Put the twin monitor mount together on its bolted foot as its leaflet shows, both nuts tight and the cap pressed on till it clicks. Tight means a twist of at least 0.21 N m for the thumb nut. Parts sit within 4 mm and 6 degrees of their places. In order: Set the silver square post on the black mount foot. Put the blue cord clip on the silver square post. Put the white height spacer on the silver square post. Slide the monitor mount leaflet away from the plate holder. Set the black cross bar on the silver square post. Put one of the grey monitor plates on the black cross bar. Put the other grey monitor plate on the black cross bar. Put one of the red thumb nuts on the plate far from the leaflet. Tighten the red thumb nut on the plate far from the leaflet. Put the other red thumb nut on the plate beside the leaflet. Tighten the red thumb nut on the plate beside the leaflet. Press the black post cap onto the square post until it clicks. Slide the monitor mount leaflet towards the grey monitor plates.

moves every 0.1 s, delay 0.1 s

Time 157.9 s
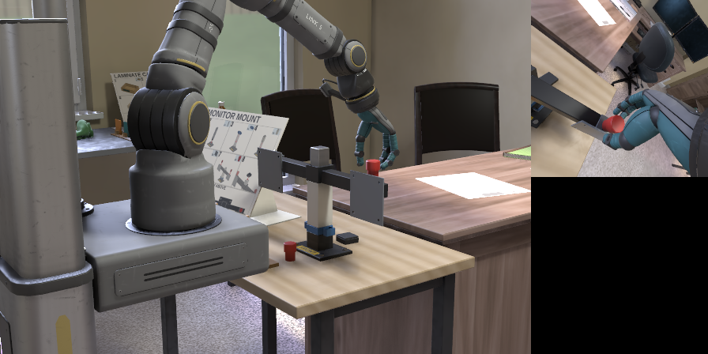C513 R552572600481598491589521541035t512516605i520563606m505563605e482483551

R500499500500442500500
R500499500501439501500
R499499500501437501500
R499500500501435501500e531518497
R498501500500434501500
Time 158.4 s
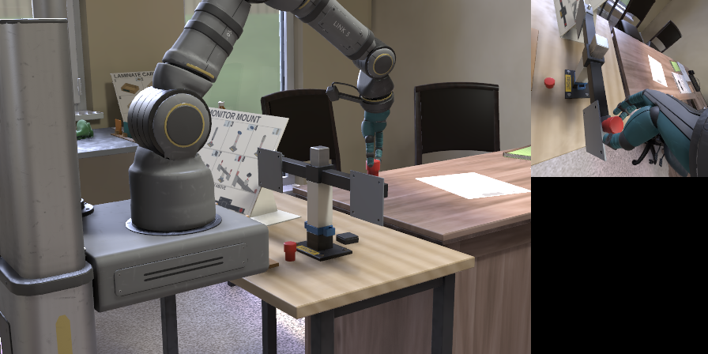C513 R552572600497598479519521596035t512516605i520563606m505563605e495486543

R498501499500433501500
R499501498500433501500
R500500498500437501500
R500500499500457501500
R500500499
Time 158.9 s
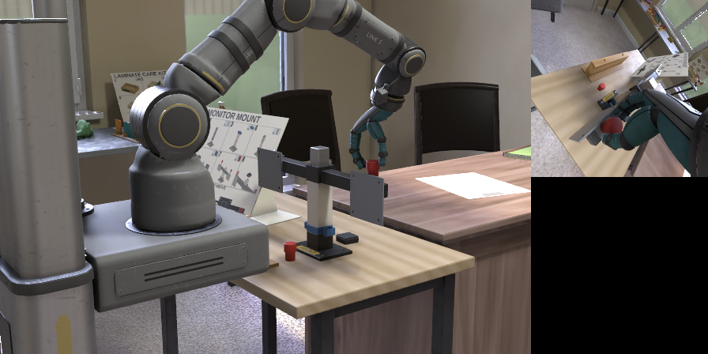C513 R552572600516598487426521563035t512516605i520563606m505563605e508497545

R500500499500495500500
hold
hold
R500500500500501500500t500504500i500497500m500498500
R500500500500502500500t500506500i500494500m500495500
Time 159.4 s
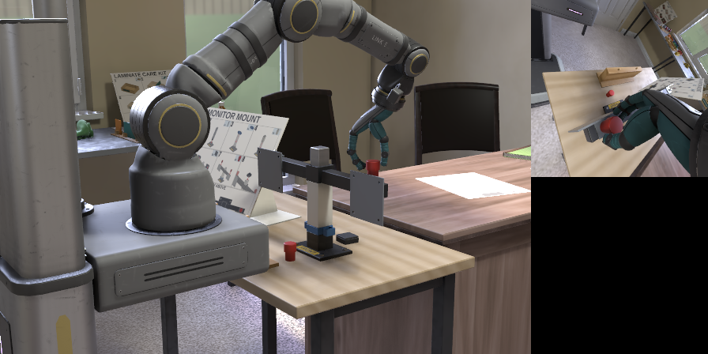C513 R552573600518598490415521549035t512516605i520563606m505563605e509499547

R500499499500503500500
R500499499500504500500t500502500i500494500m500495500
R500499500500504500500t500499500i500496500m500495500
R500500500500507500500t501508498i500496499m500497499
R501500500500526500500t503524492i499490496m500492496
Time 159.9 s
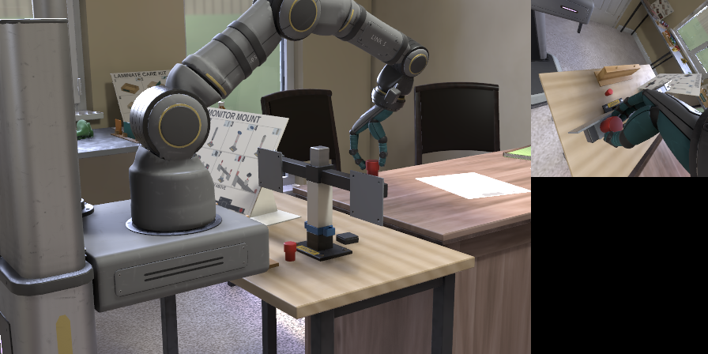C513 R552572600518598489418521553025t512519605i520556606m505556605e509498546

R502500500500547500500t503530489i498488495m500490495
R502499501500561500500
R502499501500565500500t504530488i498486496m499487495
R502499500500566500500t506532486i498485495m499485494
R502499499500566500500t506534484i497484494m499484493
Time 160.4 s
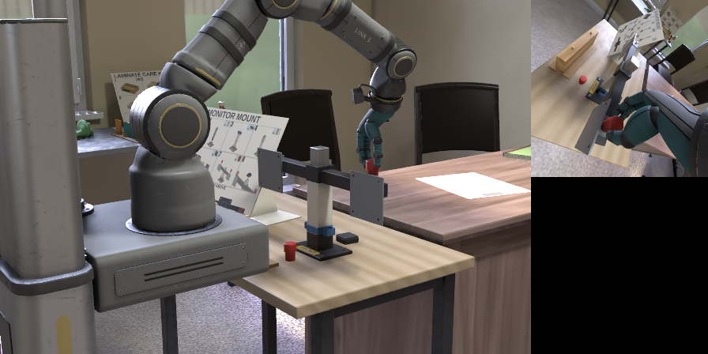C513 R552573600504598479481521596020t511522604i521554605m505556604e502490543

R502499499500566500500t506531486i497485495m499485494
R502499499500564499500t506529489i497487496m499486495
R502499499500561499500t506526490i498488496m500487495
R502499499500558499500t505524492m501489496
R502499499500556500500t504520493i499490497m501491497e472502528
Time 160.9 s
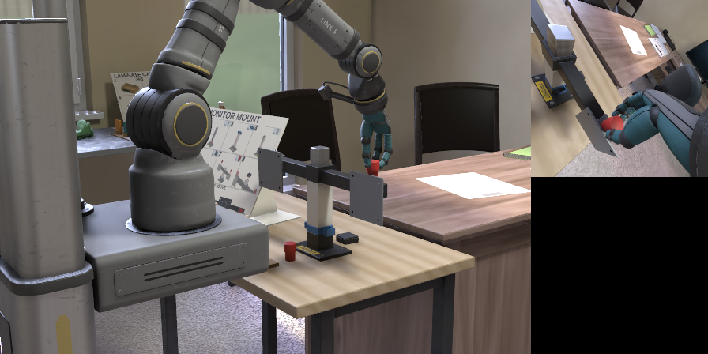C513 R552573600484598486572521566020t512523604i520555605m505557605e488483546

R501500499500555500500t503518494i499491497
R500500498499557500500t503517495i499492498m500492497
R500500498499560500500t503516495
R500500498499563500500t504518494i498491497
R500500499499565500500t504520494m499491497
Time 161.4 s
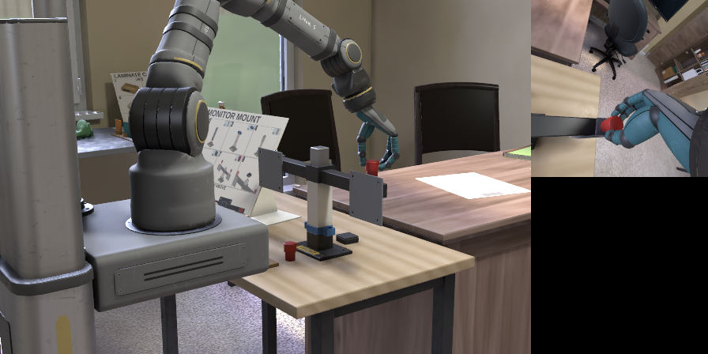C513 R552573600479598505596522482021t512522604i521555605m506557605e477487559

R499500499499566500500i498490497
R499500499499567500500t504522493i498489497m499490497
R498500498499567501500t504523492m500489496
R498500499499564501500i498488496
R498500499499551501500
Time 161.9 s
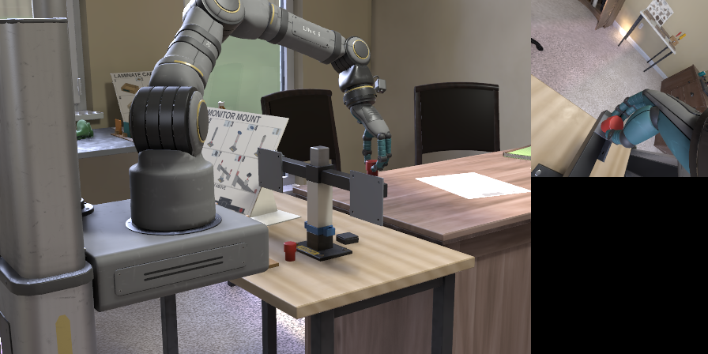C513 R552573600494598520532521408021t512523604i520555605m505557605e478500573

R498500499500536501500t504522492i498489496
R499500499500526501500
R499500500500522501500
R500500500500521501500
R499500500501522500500
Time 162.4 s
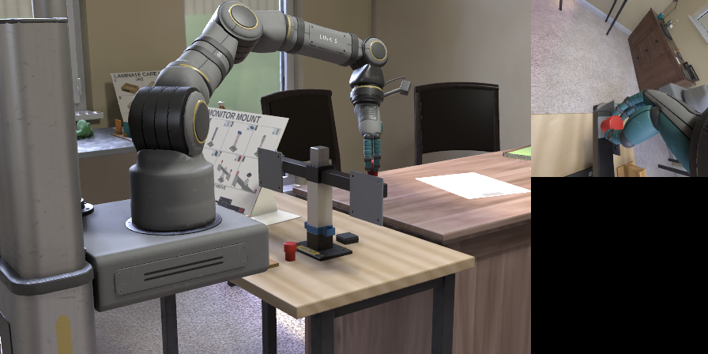C513 R552573600505598519479520404021t513523604i520555605m505557605e486508576

R499500500501522500500
R500500500501522500500
R500500500500522500500
R500500500501522500500
R499499500501522500500
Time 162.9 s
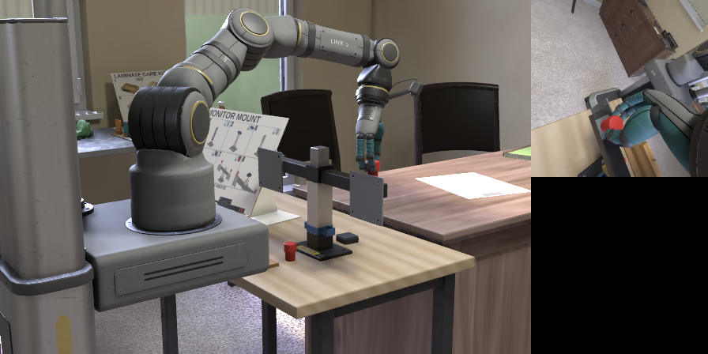C513 R552573600511598517447520417021t513523604i520556605m505557605e491511576

R500500500501521500500
R500500500500514500500
hold
Rt502523492i498488497
hold
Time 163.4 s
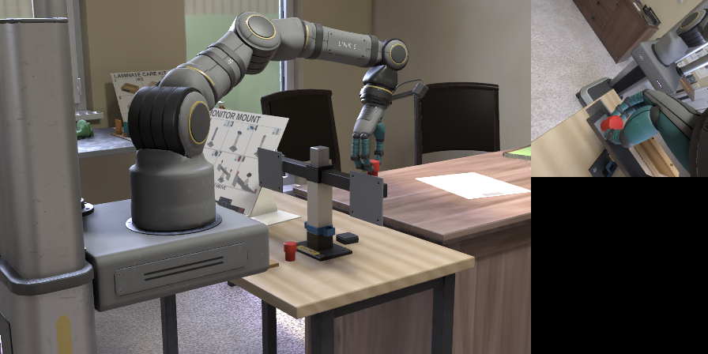C513 R552573600515598514430520432021t513523604i520556605m505557605e494513575

hold
R500499500501499500500t501512497i499494498m500494498
R500499499501498500500t501500500i500500499m500499500
R500500499500497500500t500499500i500501500m500501500
R501500499500493500500t500499500i500502500m500502500
R501499499500475500500t500499500i500502500m500503500e488497505
R502498499501454500500t500498500i500503500m500503500
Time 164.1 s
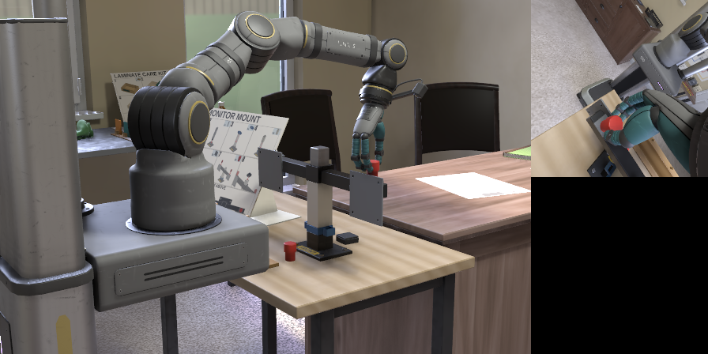C513 R552573600514598515433520429025t514520605i520557605m505558605e493512575

R502498499500440500500t499494500i500505500m500505500
R502498499500436499500m500503500
R502499499500435499500t499497500m500502500
R502499499500435499500m500501500
R502499500500435499500
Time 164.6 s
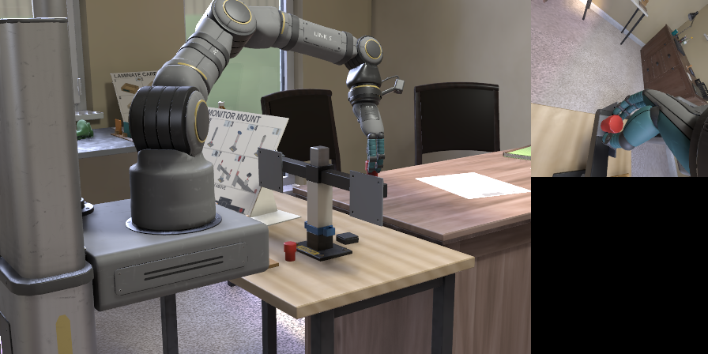C513 R552572600498598522511522403035t513515605i520563605m505562605e482504575

R502499500500435499500
R502499501500435499500
R502499501500435499500
R501499501500436499500
R501499501500437499500
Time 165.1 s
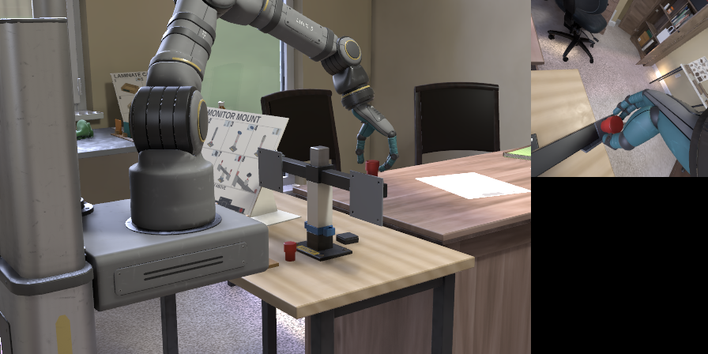C513 R552572600480598509589522460035t513515605i520563605m505563605e476490565

R501499501500440499500
R501499501500444499500
R501499501500447499500
R500499500500448500500
R500499500500446500500
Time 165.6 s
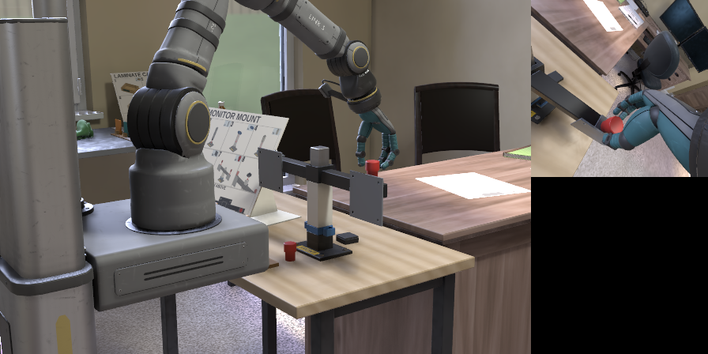C513 R552572600482598489585521549035t513515605i520563605m505563605e484483550

R500499500501444500500
R500499501501440501500e528511488
R499500500500438501500
R498500500500436501500
R498499499500435501500
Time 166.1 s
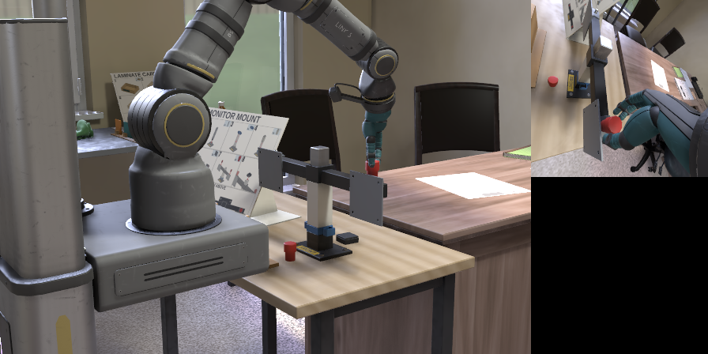C513 R552572600499598479513521597035t513515605i520563605m505563605e496486543

R499499499500435501500
R499500498500435501500
R499501498500436501500
R499500498500436500500
R500501498500436500500
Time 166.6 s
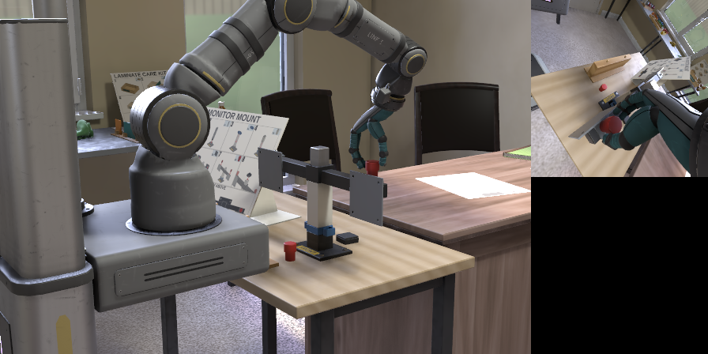C513 R552572600517598488423521560035t513515605i520563605m505563605e508497545

R500501498499436500500
R500501498499436500500
R500500498499440499500
R500500498500459499500
R500500499500480500500
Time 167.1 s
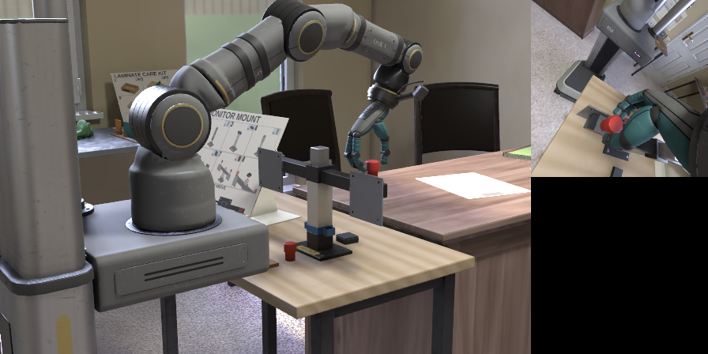C513 R552573600519598508408521466035t513515605i520563605m505563605e512507553

hold
hold
hold
R501499499500502499500t500504500i500497500m500498500
Rt500509500i500492500m500492500
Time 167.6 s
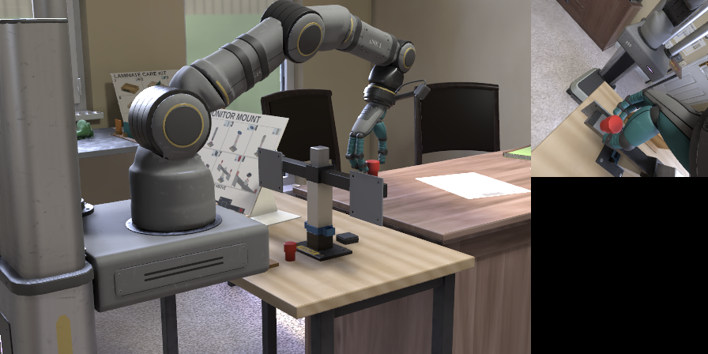C513 R552573600517598511416521450035t513515605i520563605m505563605e511507554

R500500499500503500500t500505500i500495500m500496500
R500500500500503500500t501511498i499495499m500495499
R500500500500504500500t502524492i498489497m500490496
R500500500500506500500t504536483i497482494m499484493
R500500500500521500500t505536481i497481493m499483492
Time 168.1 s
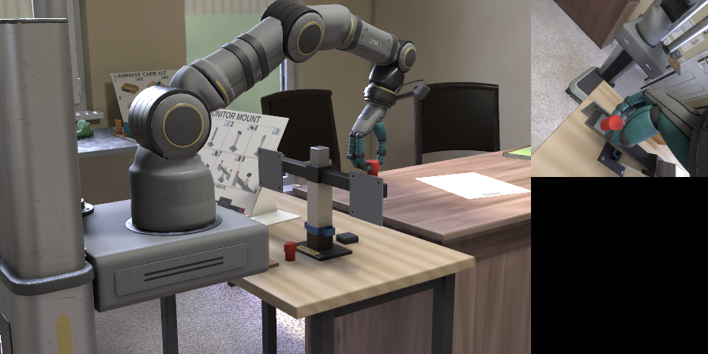C513 R552573600519598511414521454022t513523604i520558605m505557605e511507554

R500500501500537500500t504531486i498483495m499484494
R500500501500548500500t504526490i498485496m500486495
R500500501500552500500
R500499502500552499500t504526489i498485495
R501500501500551500500
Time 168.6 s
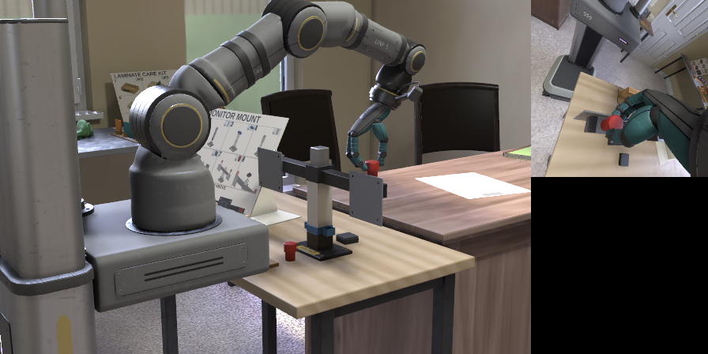C513 R552573600521598498402521506021t512524604i520557605m505557605e512504550

R501500501501542500500e490481490
R501500501501533500500
R501500501500526499500
R501500500500524499500
R501499500500524499500
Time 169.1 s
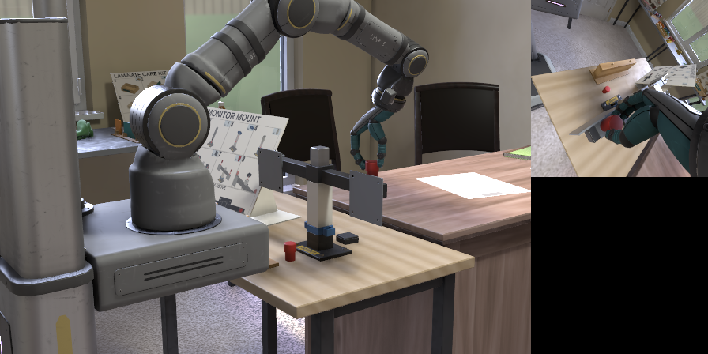C513 R552573600516598486426521563021t512523604i520556605m505556605e508497546

R501499500500524500500
R501500500500524500500
R501500500500524500500
R501499500500524500500
R501499500500525500500t505528489i498487496m499488495
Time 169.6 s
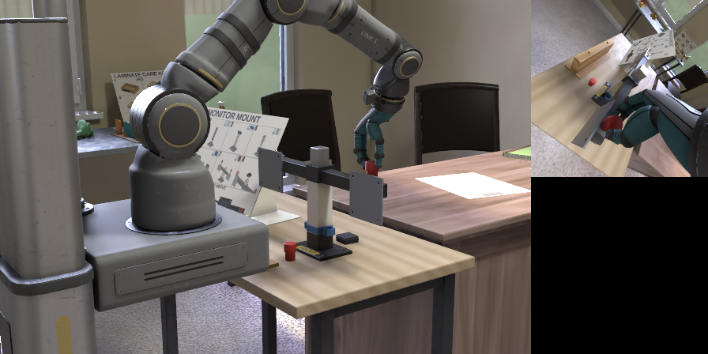C513 R552573600510598481455521587021t512523604i520556605m505556605e504492543

R501499500500524499500
R501500500500524499500
R501500500500524500500
R501499500500524500500
R501500499500525500500
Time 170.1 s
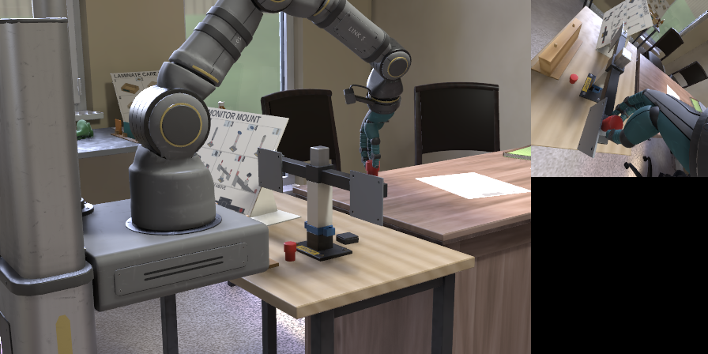C513 R552573600502598479492521597020t512523604i520556605m505556605e499488543

R501499500500524500500t506530487i498486495m500487494
R501499499500524500500t507533484i497484494m500485493
R501499500500524500500t508536481i497482493m500483492
R501500499500525499500t509537480i497481493m499482491
R501500499500525499500m499481491
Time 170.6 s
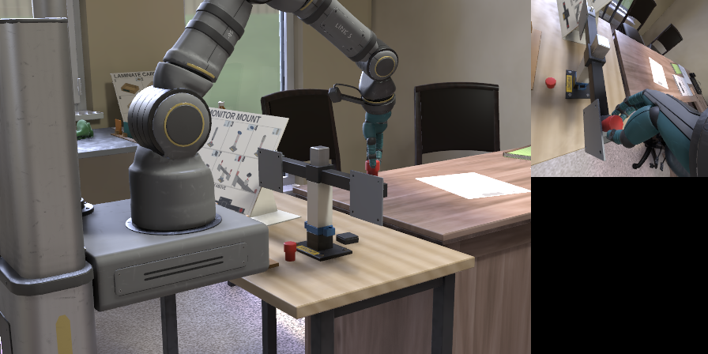C513 R552573600494598480530521593020t510524604i520556605m506557605e494485543

R501500499500525500500
R501499500500524500500
R501500499499524500500t512535482i495483494
R501499499499524500500t513534483i495484494m497481491
R501499499500519500500t514533484i496485494m497482492
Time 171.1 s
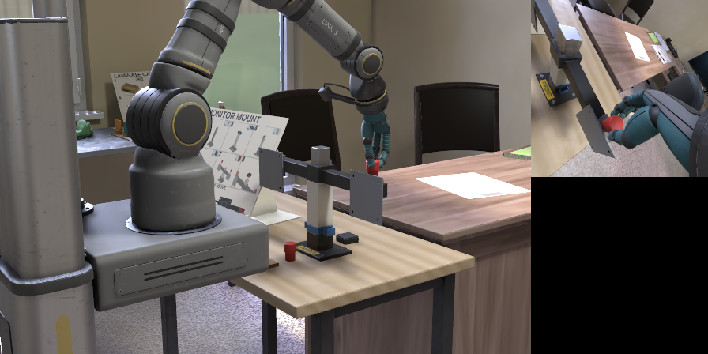C513 R552573600488598484563520575019t507525603i522554605m507557605e488483546

R502499499500514500500t515532485i497485494m498483492
R502500499500510500500t515531486m499484493
R501500500500509500500t516530486i496486495
R501500499500509501500
R501499499499509501500
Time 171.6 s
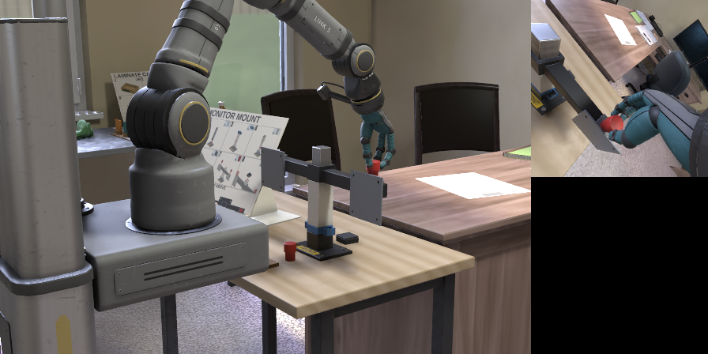C513 R552573600485598488578520559019t507525604i522555605m504557605e485483548

R501500500500499500500
hold
Rt517530485i497485494
hold
hold
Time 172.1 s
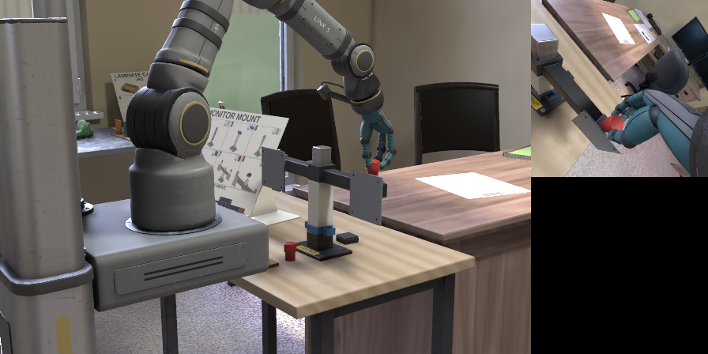C513 R552573600484598488579520559019t508524604i521555605m504557605e485483548

R501499500500499500500t513522492i497489497m501489496
R500499500500496500500t503506499i498496499m500497499
R500499501500494500500t499499500i499500500m500501500
R500500500499494500500t499498500i499500500m500502500
R501500500499493500500t500499500i500501500m500503501
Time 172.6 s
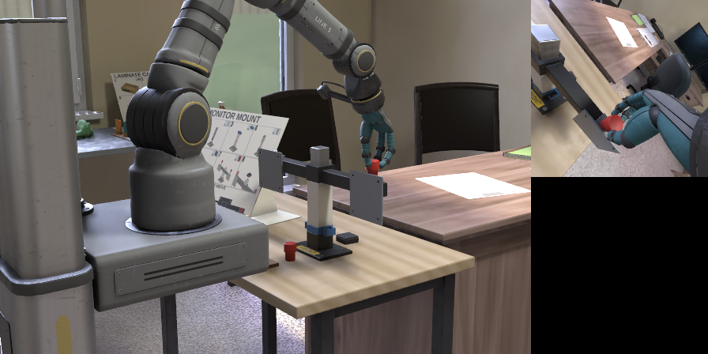C513 R552572600485598488575519563022t508523604i521557605m503557605e486483547

R501500499500493500500t500498500i500502500m500504500
R501500500500495500500t501493500i500506500m500507500
R500500500t503491500i499507500m501507500
Rt504494500i499504500m501504500
Rt503498500m502500500
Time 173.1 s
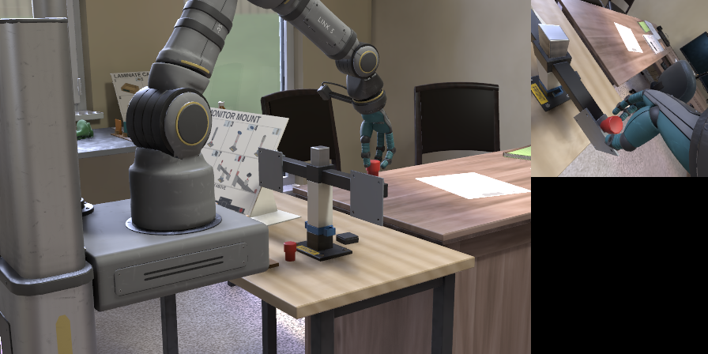C513 R552573600486598486570520569036t510515604i521563605m504564605e487483547

hold
Rt501501500
hold
R501500499
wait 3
R500488499t501499501i500501500m500502501
R500477499
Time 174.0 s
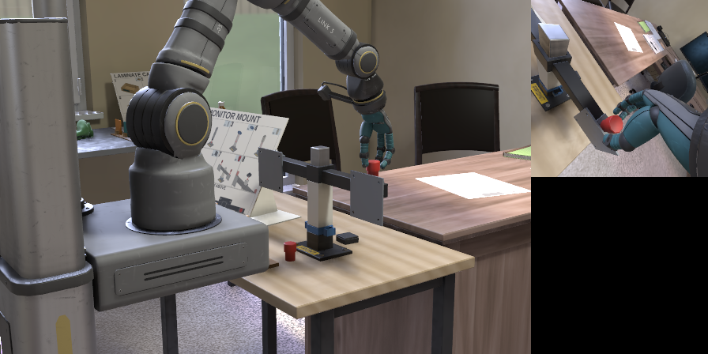C513 R552573600486598486570520568036t512515604i520564605m505564605e487483547

R500472499m500501500
R501477499t500499500
R501486500
R501493500
hold
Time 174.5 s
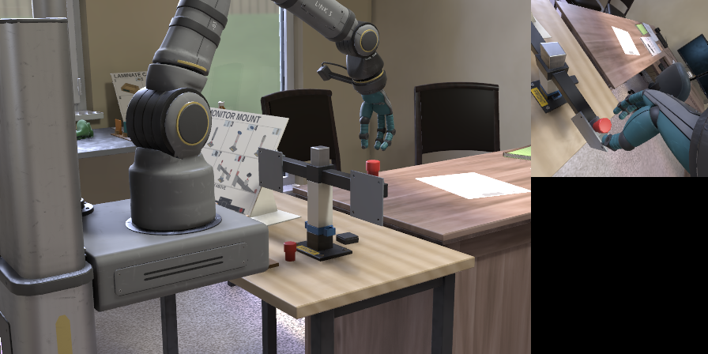C513 R552563600486598486570520569039t513513605i520564605m506565605e484481544

hold
hold
R491491501501494498500t500499500i500502500m500502500
R480483503501488496500
R463489505502483494500
R452503507502481493500
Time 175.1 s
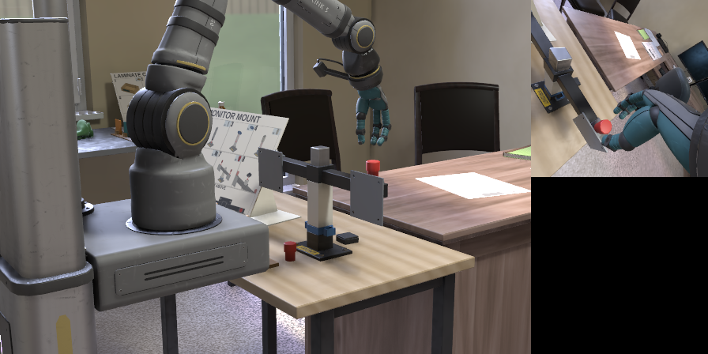C513 R549560600489598486566517573040t513513605i520566605m506566605e482479542

R446519509502481494500
R448529510502482495500
R452536511502483496500
R457541513502483497500
R462545515502484498500
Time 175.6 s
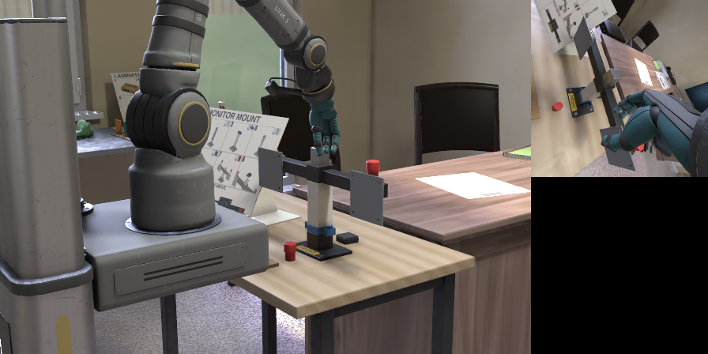C513 R527568605503599488543509590041t513512605i521566605m506567605e474476536

R467549517502485499500
R474551519502486500500
R480550522503487502500
R488546524505489504500
R495541524506492505500
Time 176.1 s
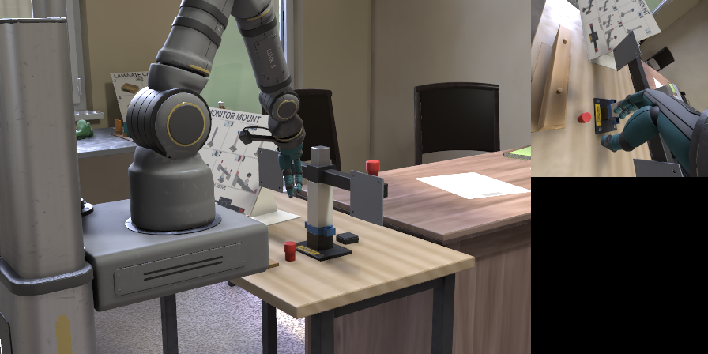C513 R512591613507599492520506598041t513512605i521566605m506567605e488482544

R501533519506495506500
R504525512505497505500
R504515506
R502506502502500502500
hold
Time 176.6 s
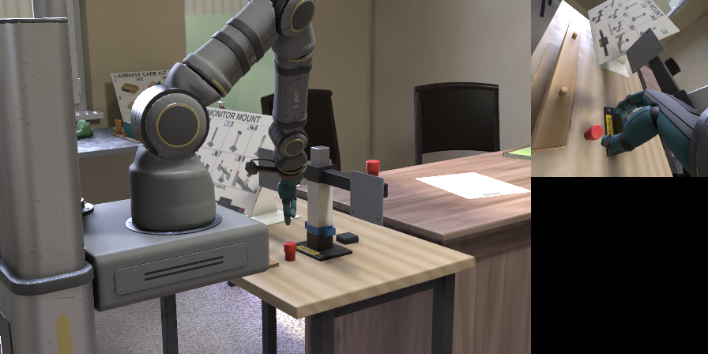C513 R511606621501600499512501599041t513512605i521566605m506567605e508497546

hold
hold
R501512499
R501524499
R501532499
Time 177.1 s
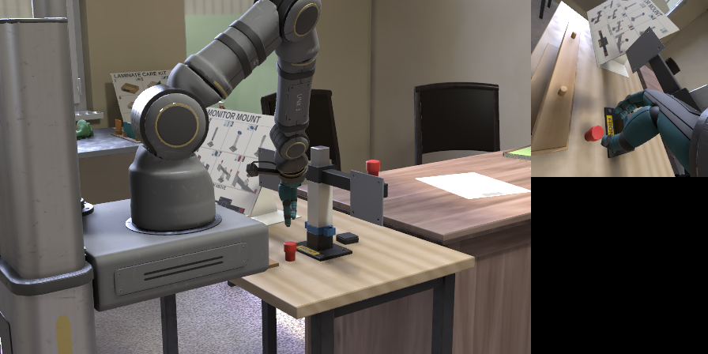C513 R511607621500600500512500599041t513512605i521566605m506567605e510499545

R501531499
R500527499
R501521499
R500512499
hold
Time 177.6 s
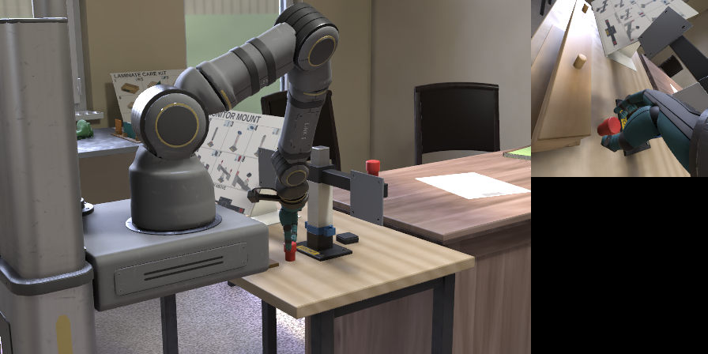C513 R511620621499600500512500599041t513512605i521566605m506567605e517510548

hold
hold
R501500500t500506500i499494500m500495500
Rt500512500i499489500m500489500
Rt500503500i500496500m500496500
Rt501512498i500495499m500495499
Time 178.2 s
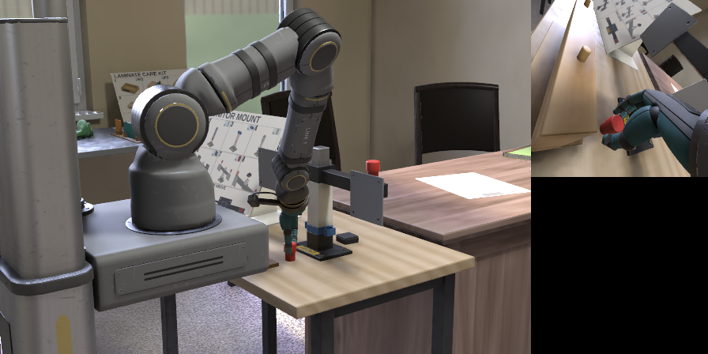C513 R511622621500600500512500599033t513517605i520562606m506563605e518512548

Rt500502500i500497500m500498500
Rt500505499i500496500m500497500
Rt501518494i499489497m499491497
Rt504532485i498483494m499485493
R500493499t504533484i498483494m499484493
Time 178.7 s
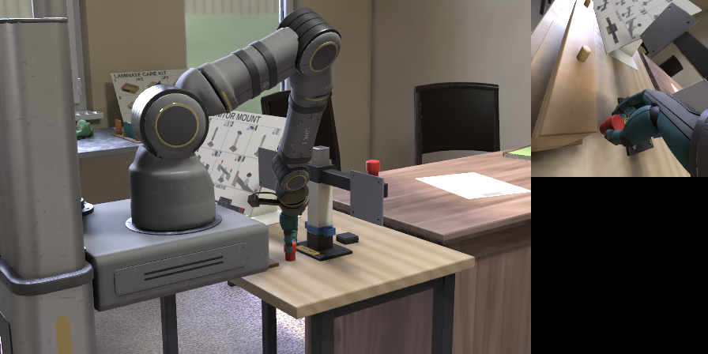C513 R511622621500600500512500599022t513523604i520557605m505558605e518512548

R500483499t504532485i497482494m500484493
R500471498498498499500t504529487i497483494m500484494
R501463494496494496500t503527488i497484494m500485494
R503457487494492495500t503523491i498486496m499488496
R507453480494493495500t502519493i498489496m500490496
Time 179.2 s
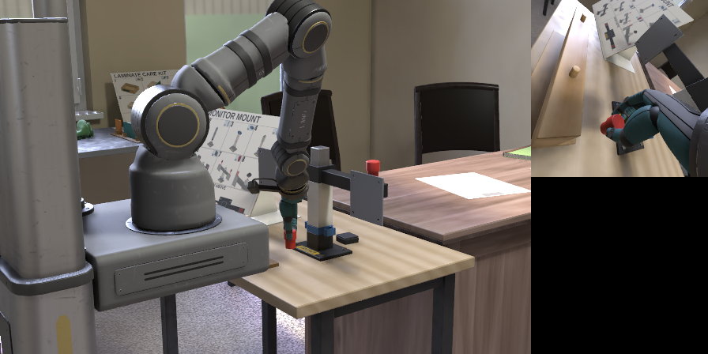C513 R512613620502600498509502600019t513525604i521556605m505557605e512502547

R512450474495494496500t502516495i498491497m500492497
R517450471496496498500t502513496i498492498m500493498
R521451470t502512496i498493498
R524452470499499500500m500494498e469476470
R526453470t501515496i498491498m500493498e469480474
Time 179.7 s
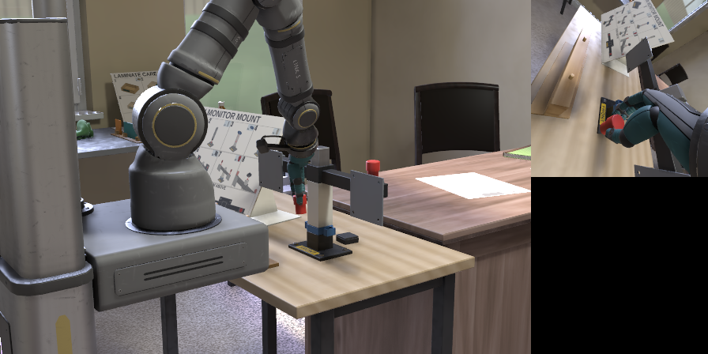C513 R517590609508599492501508600020t513524604i520556605m505557605e496484537

R528454471t501518494i499489497m500491497
R529455471501501501500t502521493i498488497m500490496
R530456471501502502500
R531456470502503502500t502520493
R531456470502504503500t501518494i499490497m500492497
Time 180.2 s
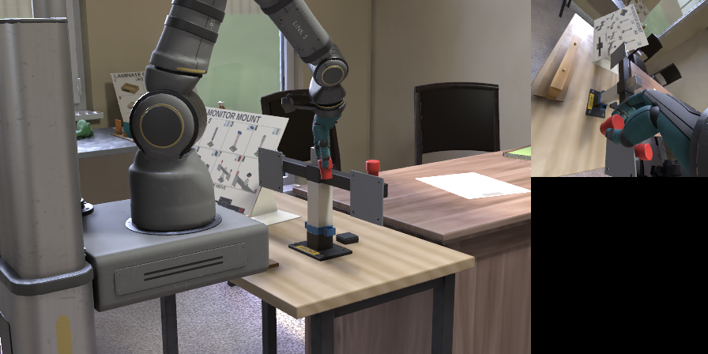C513 R530569595507599493502507600020t513524604i520556605m505556605e483477527

R530458471503504503500t501517494
R527462473503504503500t501516495i499491497m500493497
R522469477503505503500
R516477482503505503500t501515496m500493498
R510485488503504503500t501516495
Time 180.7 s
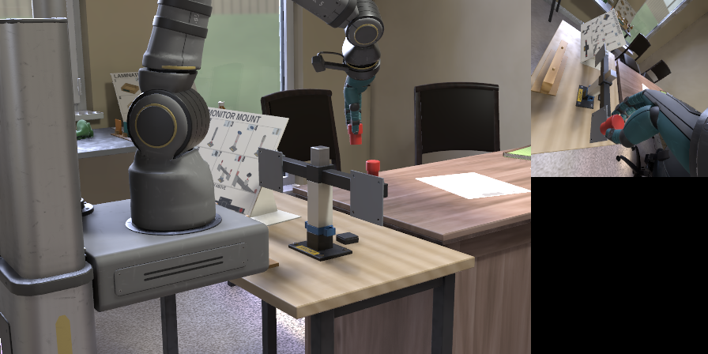C513 R542551583503600497508502600020t513524604i521556605m505556605e477475525

Rt501517495
hold
hold
hold
hold
Rt502516495 B500502500
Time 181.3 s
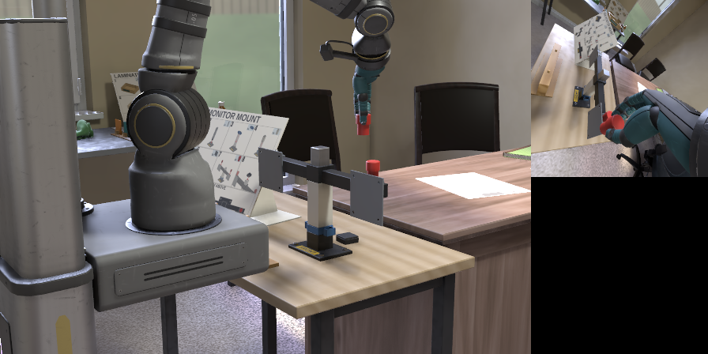C513 R544547580500600500511500599020t513524604i520556605m505557605e476475525

B502509500
B504519500
B505529500
B506537500
B508545500
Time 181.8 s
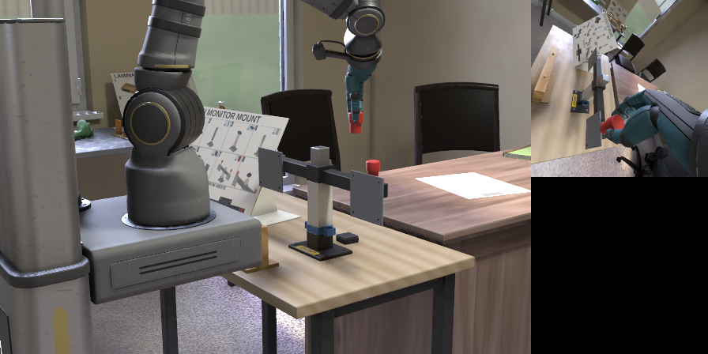C513 R541547588500600500511500599020t513524604i520556605m505557605e473475532

B510553500
B511559499
B512563499
B512566500
B512567500
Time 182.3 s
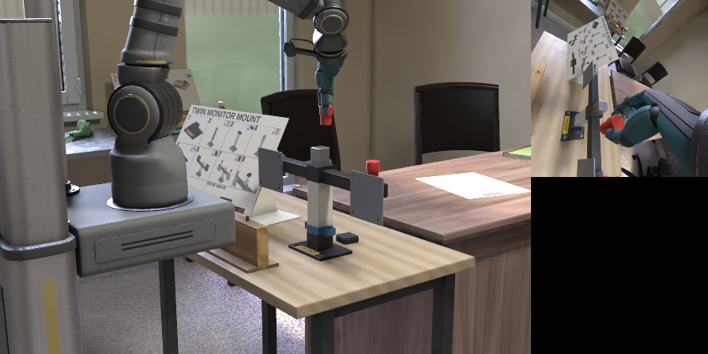C513 R529547617500600500512500599020t513524604i520556605m505557605e462475559

B512567500
B512566500
B512563499
B511559499
B510553500
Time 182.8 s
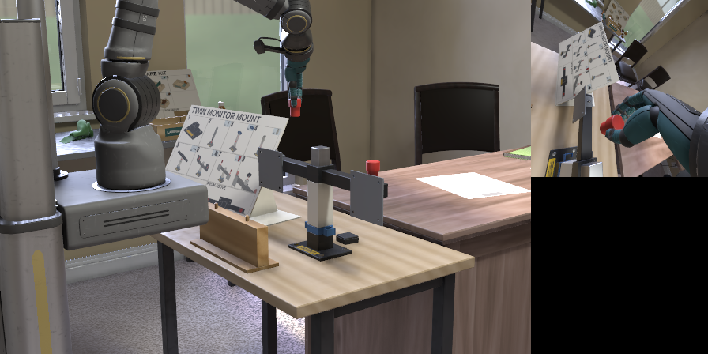C513 R514547650500600500512500599020t513524604i520556605m505557605e448475592

B508546500
B507538500
B505529500
B503519500
B502509500
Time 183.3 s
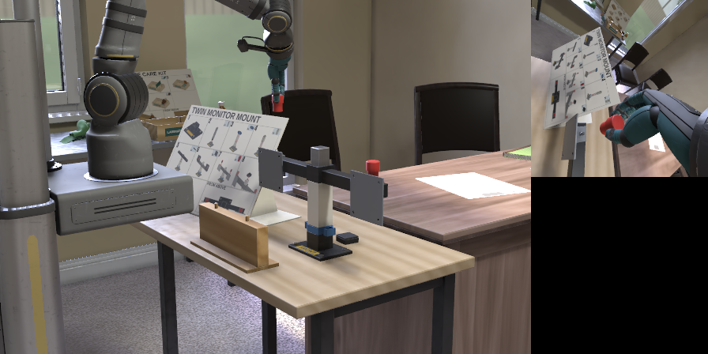C513 R506547670500600500512500599020t513524604i520556605m505557605e438475614

hold
hold
hold
hold
hold
